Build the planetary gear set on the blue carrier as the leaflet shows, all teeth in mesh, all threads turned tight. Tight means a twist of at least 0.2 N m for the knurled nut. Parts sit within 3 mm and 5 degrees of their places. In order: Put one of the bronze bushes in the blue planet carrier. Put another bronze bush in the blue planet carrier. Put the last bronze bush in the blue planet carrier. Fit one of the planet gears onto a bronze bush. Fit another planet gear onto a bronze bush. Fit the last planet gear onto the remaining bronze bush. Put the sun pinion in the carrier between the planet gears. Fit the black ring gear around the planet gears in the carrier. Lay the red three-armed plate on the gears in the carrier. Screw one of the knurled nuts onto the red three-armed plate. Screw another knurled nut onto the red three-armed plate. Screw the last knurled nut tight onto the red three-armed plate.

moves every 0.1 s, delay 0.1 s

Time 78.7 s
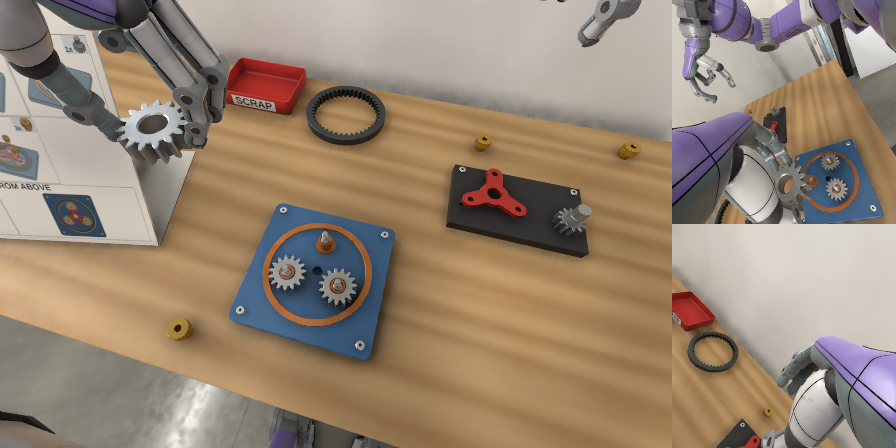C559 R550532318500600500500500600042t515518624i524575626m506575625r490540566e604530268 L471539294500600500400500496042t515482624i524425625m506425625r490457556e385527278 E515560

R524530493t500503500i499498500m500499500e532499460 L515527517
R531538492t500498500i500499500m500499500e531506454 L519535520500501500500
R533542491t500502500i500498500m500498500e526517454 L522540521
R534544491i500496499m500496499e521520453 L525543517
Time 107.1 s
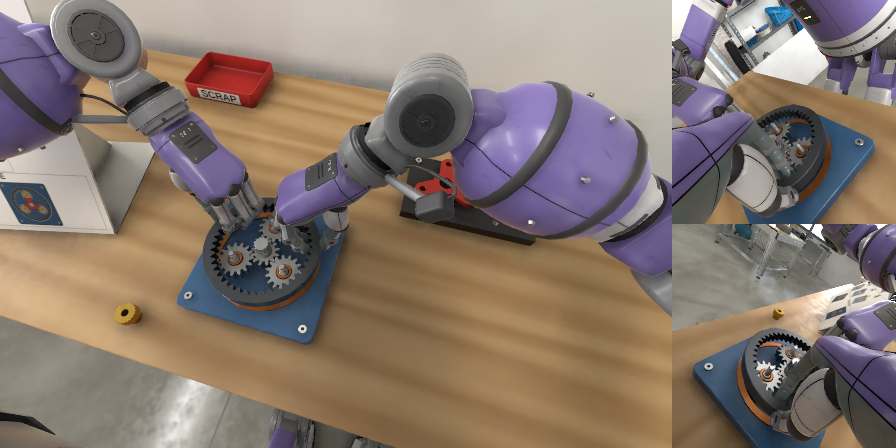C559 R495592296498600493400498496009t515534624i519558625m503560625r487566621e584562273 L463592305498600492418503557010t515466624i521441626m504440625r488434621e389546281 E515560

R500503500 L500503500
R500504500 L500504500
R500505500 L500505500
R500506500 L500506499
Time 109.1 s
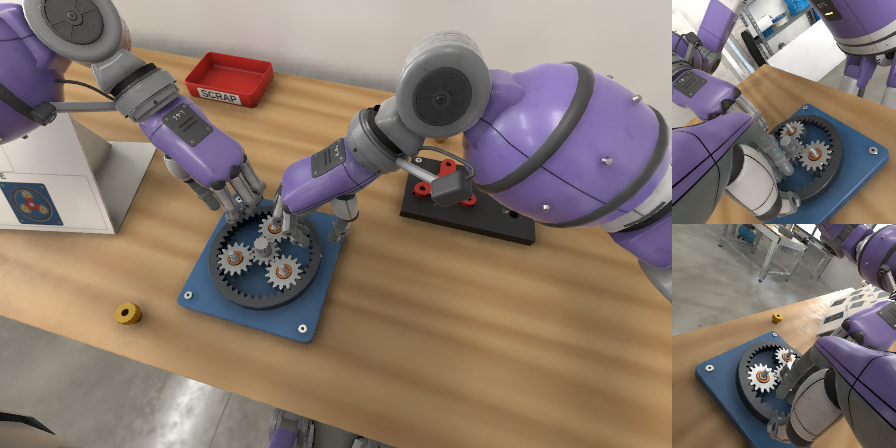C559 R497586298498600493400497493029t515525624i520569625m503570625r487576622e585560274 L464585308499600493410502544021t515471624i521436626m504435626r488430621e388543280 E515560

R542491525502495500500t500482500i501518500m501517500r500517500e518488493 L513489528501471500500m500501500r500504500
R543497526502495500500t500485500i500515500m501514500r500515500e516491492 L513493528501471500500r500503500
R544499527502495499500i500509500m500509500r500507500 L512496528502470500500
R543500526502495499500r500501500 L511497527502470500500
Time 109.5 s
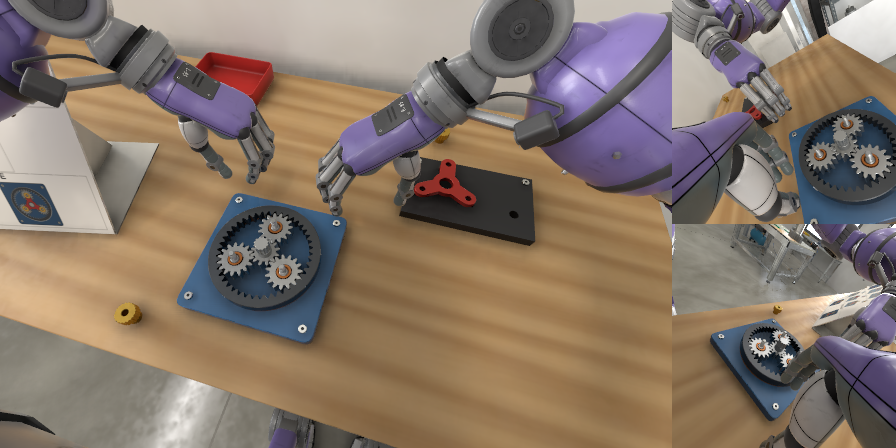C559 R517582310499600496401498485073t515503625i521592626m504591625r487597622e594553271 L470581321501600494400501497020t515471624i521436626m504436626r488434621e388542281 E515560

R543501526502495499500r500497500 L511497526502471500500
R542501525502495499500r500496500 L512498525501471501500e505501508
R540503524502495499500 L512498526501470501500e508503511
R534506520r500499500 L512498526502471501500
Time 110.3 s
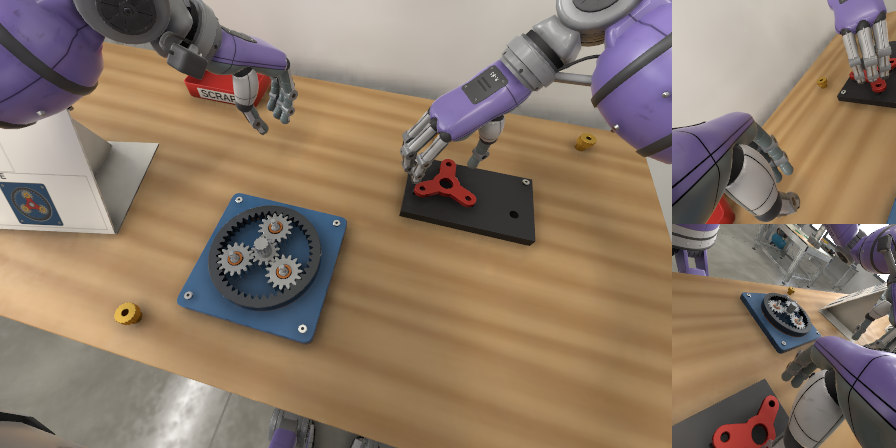C559 R542587325500600500403500475076t515501624i521592626m504592625r487593622e596551270 L480578344502600498436500423020t515471624i521436626m504436626r488435621e399548292 E515560

L513498529501472502500
L513498528501475502500
L510498522501481501500
L507499516501487501500
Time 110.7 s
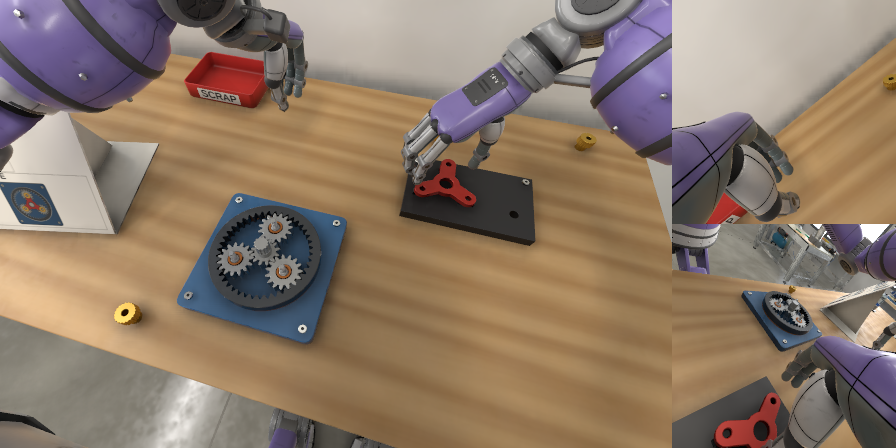C559 R542587325500600500403500475076t515501624i521592626m504592625r487593622e596551270 L485577355501600500467500405020t515471624i521436626m504436626r488435621e411552301 E515560

L504500509500493501500
hold
hold
hold
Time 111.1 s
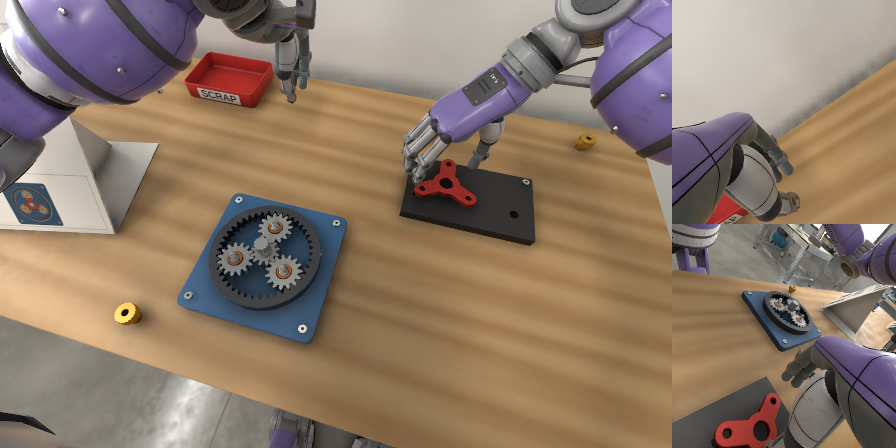C559 R542587325500600500403500475076t515501624i521592626m504592625r487593622e596551270 L486577357500600500473500404020t515471624i521436626m504436626r488435621e414552303 E515560

Lt500501500i500498500m500499499
Lt500509502i501488502m500493501r500505498
Lt500524502i502473502m501479502r501518485
Lt500534499i502469499m502468501r502527463
Lt501531496i502473496m502468498r502518453
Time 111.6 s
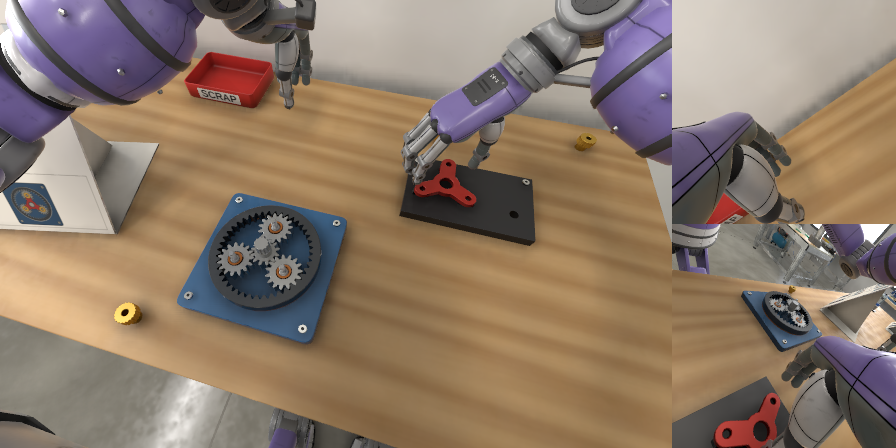C559 R542587325500600500403500475076t515501624i521592626m504592625r487593622e596551270 L486577357500600500473500404066t514493626i523410628m504415628r489455603e414552303 E515560

Lm502479498
Lr500498484
Lt500503500r500498494
Li500499500
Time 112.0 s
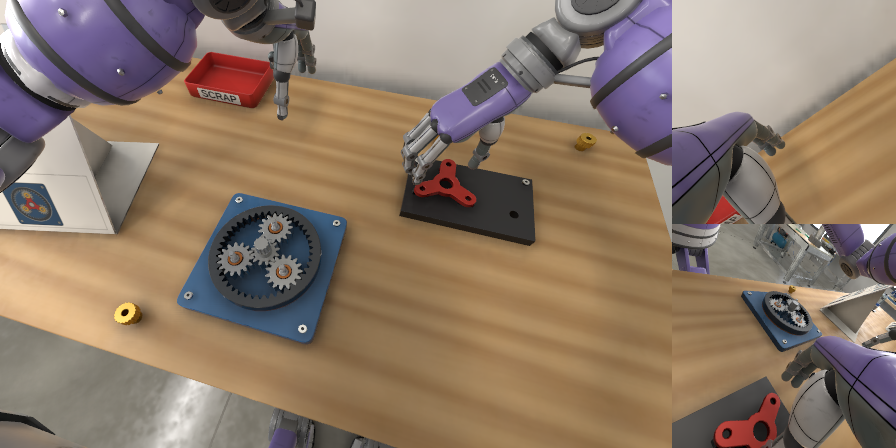C559 R542587325500600500403500475076t515501624i521592626m504592625r487593622e596551270 L486577357500600500473500404096t515512623i524395624m506394626r490460568e414552303 E515560

hold
Rt500499500
Rt500497500i501504500m500502500r500493499
Rt500492500i502509500m501507500r501468490
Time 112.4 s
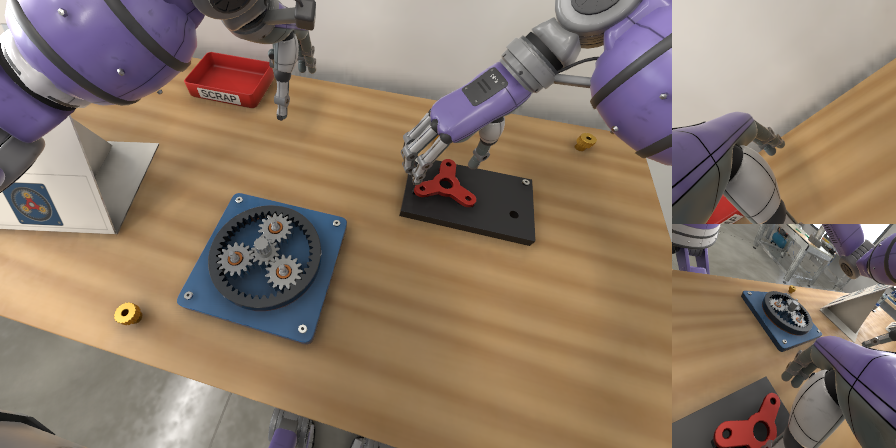C559 R542587325500600500403500475078t515500624i521594626m504593625r487591621e596551270 L486577357500600500473500404096t515513623i524394624m506394626r490459566e414552303 E515560

Rt500489499i503511499m502511500r502451467
Rt500490499i502508499m502511500r502460451
Ri501504499r502482461
hold
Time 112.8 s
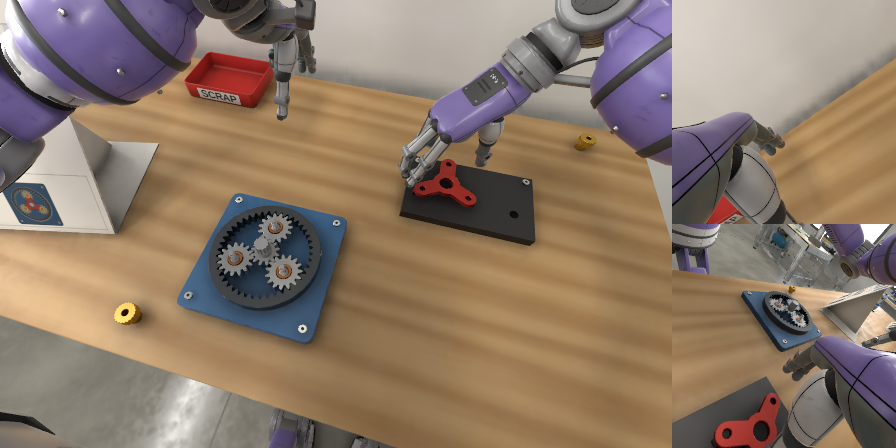C559 R542587325500600500403500475096t515488623i524605625m506605626r490540574e596551270 L486577357500600500473500404096t515513623i524394624m506394626r490459566e414552303 E515560

Rr501499493
Rr500500496
R500503501t500510501i500494501m500495499
R501509501t500512502i500488501m500489500
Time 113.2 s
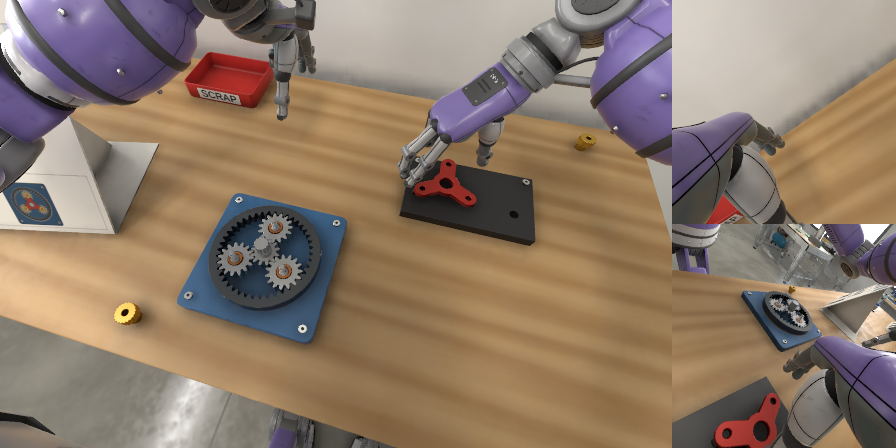C559 R542587325500600500403500475096t515490624i524604625m506605625r490540567e596551270 L486577357500600500473500404096t515513623i524394624m506394626r490459566e414552303 E515560

R501514501t500507501i500489501m500488500
R501517500t500505500i500496500m500495500
R500517500t500501500i500501500
R500514500t500505500i500498500m500499500r500501499
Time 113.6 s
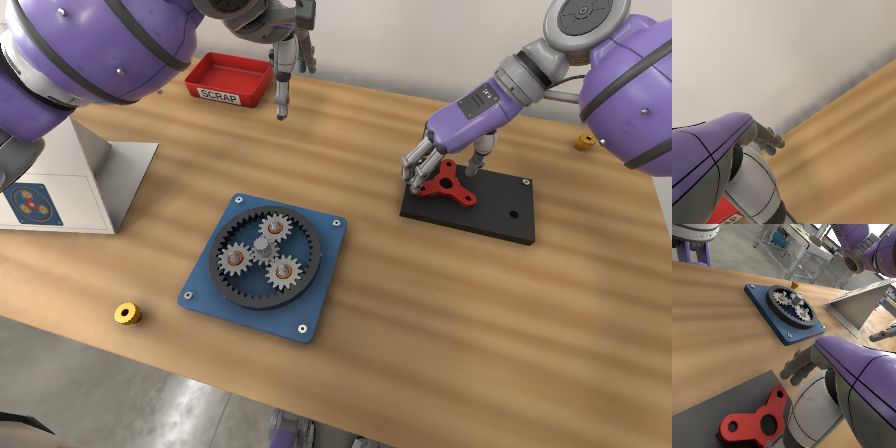C559 R542594325500600500403500475080t515500625i524594626m506595625r490540567e595554269 L486577357500600500473500404096t515513623i524394624m506394626r490459566e414552303 E515560

R500509500t500501500i500499500m500498500
R500506500t500504500i500496500m500495500
Rt500503500i500497500m500495500
Rt500503500i500496500m500495500
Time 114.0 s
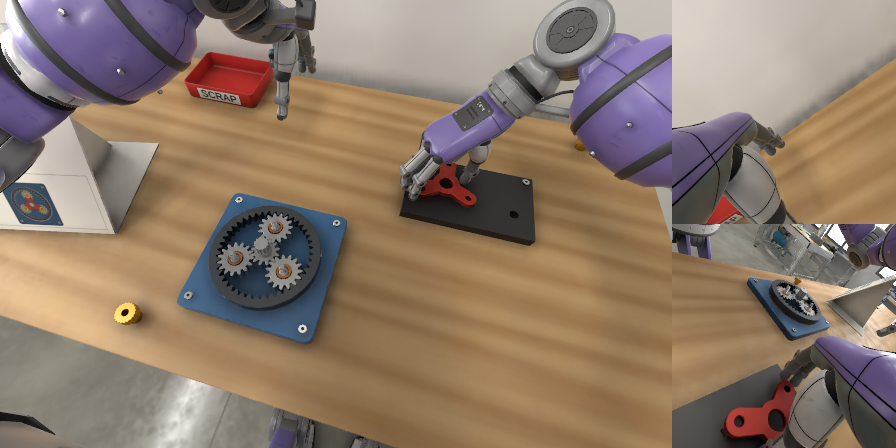C559 R542597325500600500403500475072t515503625i523591626m506590625r490541566e595555269 L486577357500600500473500404096t515513623i524394624m506394626r490459566e414552303 E515560

Rt500503500i500496500m500495500
Rt500503500m501500500
Rt500499500i500496500m500501500
Rt500502500i500499500m500498500
Rt501508500i500497500m500494500r500500498
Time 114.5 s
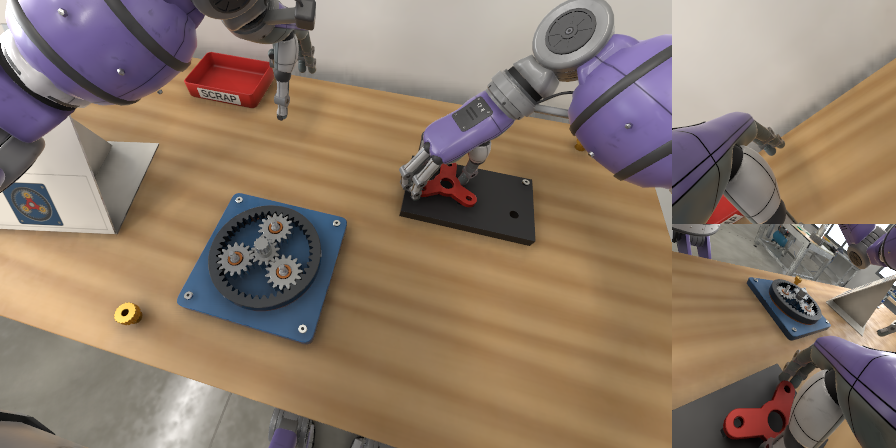C559 R542597325500600500403500475069t515504625i524587626m506589625r490541566e595555269 L486577357500600500473500404096t515513623i524394624m506394626r490459566e414552303 E515560

Rt501515500i500496500m500492499r500500497
R500501500i500495500m500492499r500500497
Rt500515499i499493500m500490499r500500497
Rt500514499r500500497
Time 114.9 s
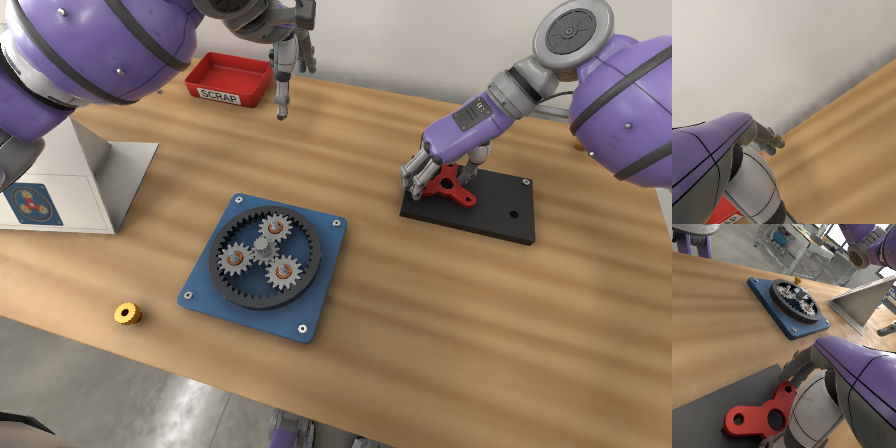C559 R542597325500600500403500475065t515507625i524586626m506588625r490541562e595555269 L486577357500600500473500404096t515513623i524394624m506394626r490459566e414552303 E515560

R500496500 L496500500500499500500t500495501i500505501m500504499
R500488500r500501497 L491500501500498500500t500491503i500502501m500502500r500500499
R496478498 L482500502500496500500t500497501i500503501
R488470495e503487504 L473500504500494500500m500502500
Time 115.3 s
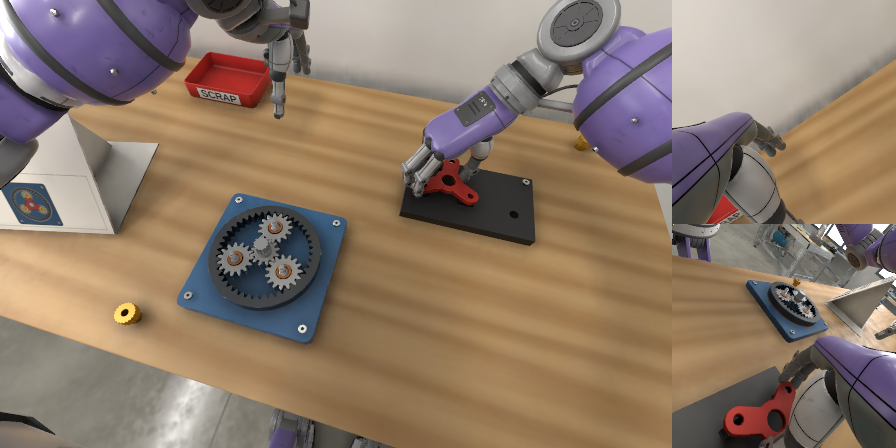C559 R542592325500600500403500475065t515506624i524586626m506588625r490542558e595553269 L482577358500600500476500403095t515506625i524397625m506396626r490459566e412552302 E515560

R475470489i499495500m500491499r500501498e500489505 L465500505500491500500m500502500
R462479483e495496506 L458500506500489500500
R454490480e490502507 L458500505501489500500
R450496478e487505508 L461500505500490500500r500500501
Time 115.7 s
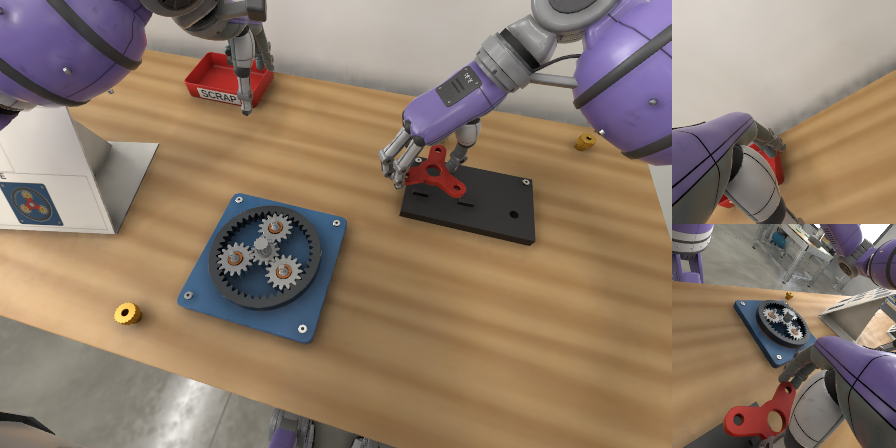C559 R528583318501600500403501475065t515506624i523586626m506588625r490543556e594551272 L466577360500600500490500400095t515508624i524399626m506398625r490459566e402549295 E515560

R449499477e483507510 L469499504500492500500
R449500477e481507511 L478500503500495501500
R450500478e479506512 L487500502500497501500
R450500478e476505513
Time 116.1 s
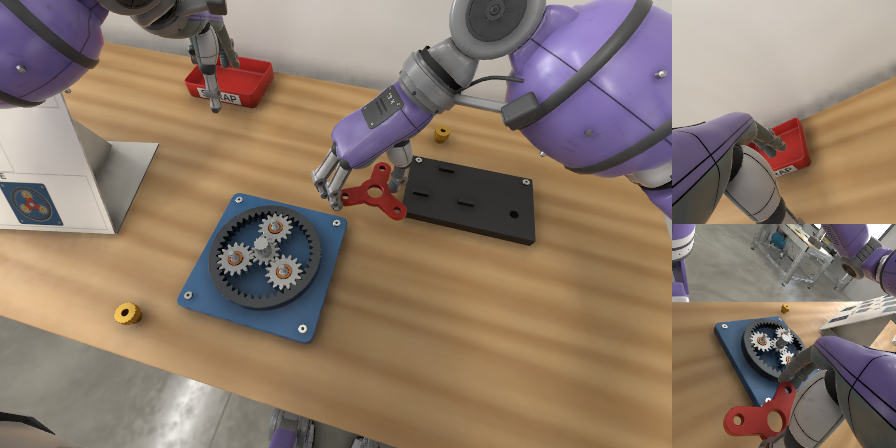C559 R506583309501600500403501475065t515506624i523586626m506588625r490543556e586553277 L456577362500600500499500400095t515508624i524399626m506398625r490459566e397546291 E515560

R450500478e473504513
R450500478e470503513 L500500500
R452501478
R455503480
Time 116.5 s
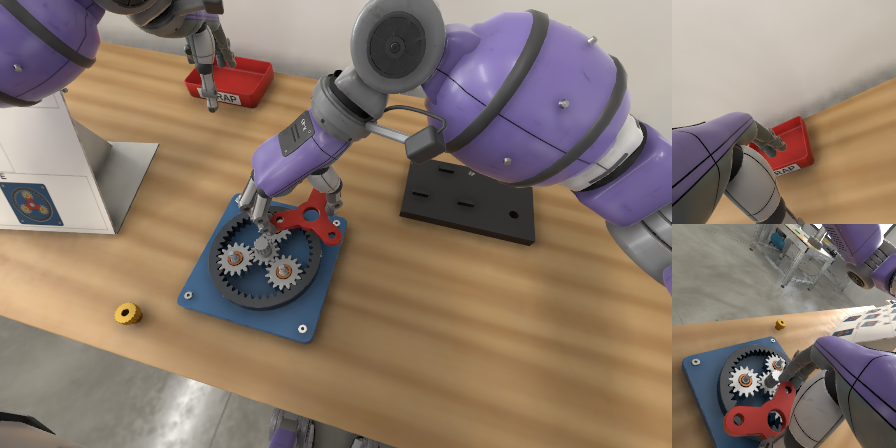C559 R485583300501600500403501475065t515506624i523586626m506588625r490543556e573555283 L456577362500600500499500400095t515508624i524399626m506398625r490459566e397546291 E515560

R464505484
R477508490
R488507495
hold
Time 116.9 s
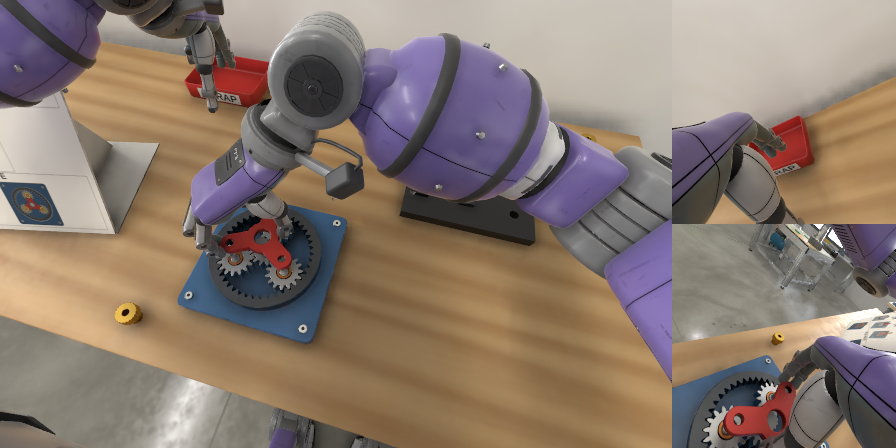C559 R474586295501600500403501475065t515506624i523586626m506588625r490543556e565557285 L456577362500600500499500400095t515508624i524399626m506398625r490459566e397546291 E515560

R500501499
Rt499514500m501491499r500501499
hold
R500500500500499501500
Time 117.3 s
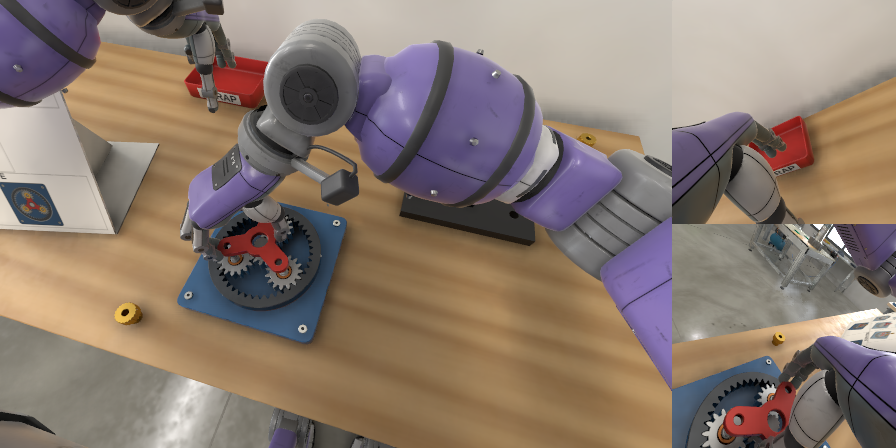C559 R474586295500600500403500475065t515506625i523586626m506588625r490543556e565557284 L456577362500600500499500400095t515508624i524399626m506398625r490459566e397546291 E515560

R500501500500497502500
R500502500501496502500
R500502500
R500504500500499500500
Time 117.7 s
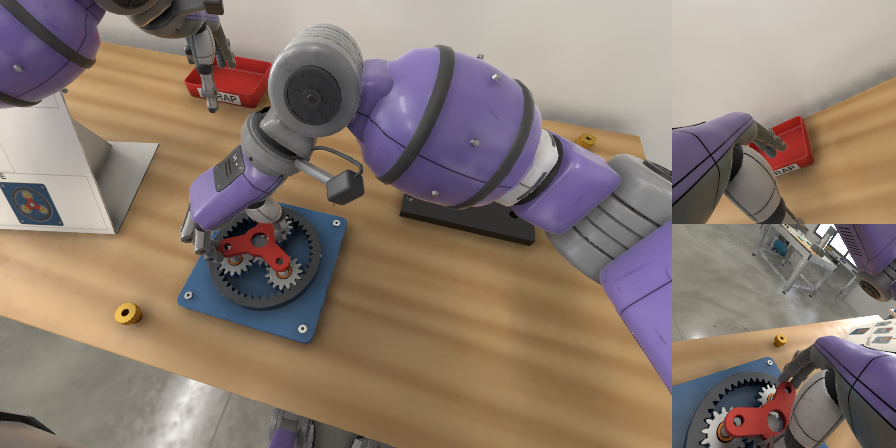C559 R474587295498600501404498471065t514506625i523586626m506588625r490544555e565558284 L456577362500600500499500400095t515508624i524399626m506398625r490459566e397546291 E515560

R500506500
R500507500
R500507500
R500508500
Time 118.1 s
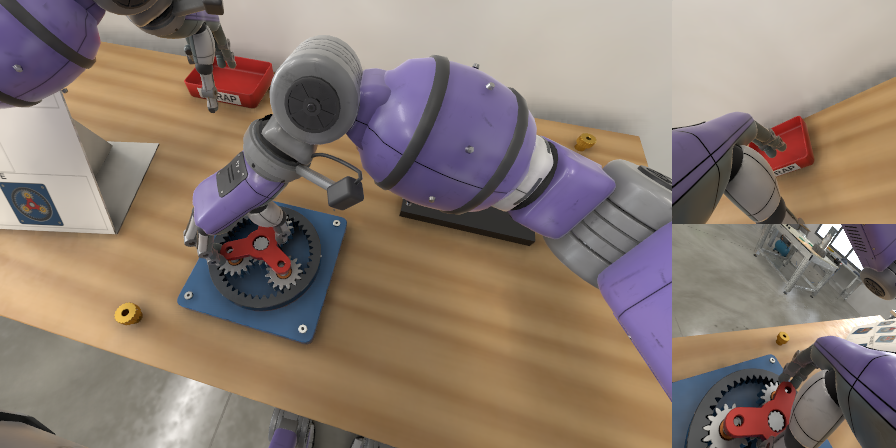C559 R474590295498600500404498471065t514506625i523586626m506588625r490544555e565559283 L456577362500600500499500400095t515508624i524399626m506398625r490459566e397546291 E515560

R500508500
R500507500
R500506500
R500504500
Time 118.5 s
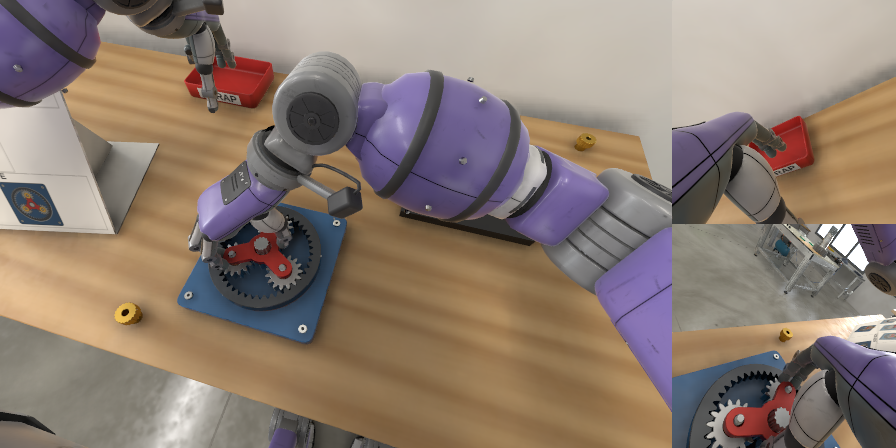C559 R474593295498600500404498471065t514506625i523586626m506588625r490544555e565561282 L456577362500600500499500400095t515508624i524399626m506398625r490459566e397546291 E515560

R500502500
R500501500
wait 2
R500501500500499500500t500507500i500497500m500496500
Rt500501500i500500501m500499500
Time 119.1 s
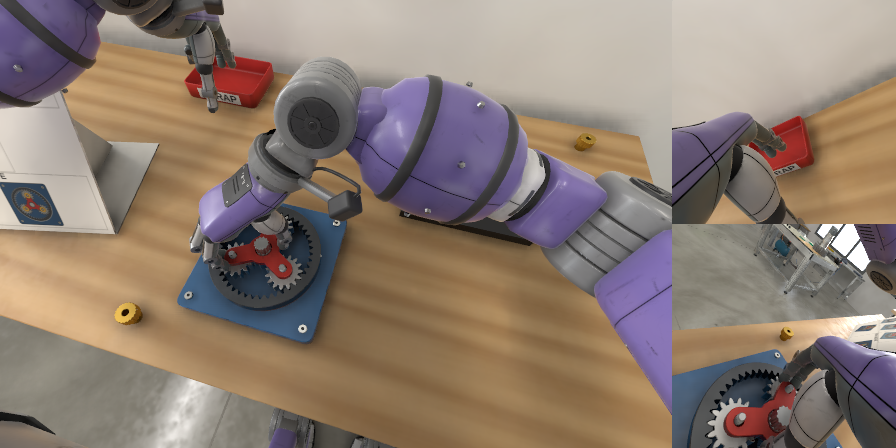C559 R474593295498600500404498471066t514506625i524586626m506588625r490544555e565561282 L456577362500600500499500400095t515508624i524399626m506398625r490459566e397546291 E515560

Rt500499500i500501500m500501500
R500500500t500499500i500502500m500502500
R500492500t500498500i500503499m500503500
R502483501t500499500i500499500m501500500r500497511
